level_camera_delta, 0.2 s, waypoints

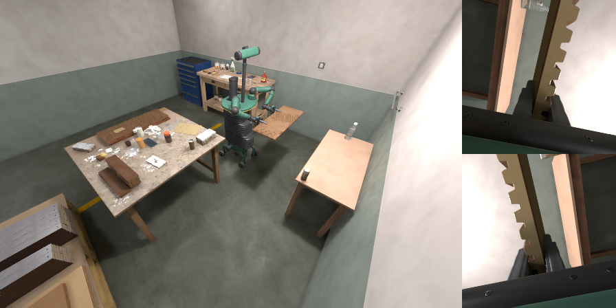R 441 1124 1807, 77 0 -64, -1 100 0, 17. L 696 1125 2117, 77 0 -64, 1 -100 0, 17. Base. Camera 2123, 0 67 74, 100 0 0

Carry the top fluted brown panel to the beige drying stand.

R500495501498500496483 L499496502497500496483 B565501500
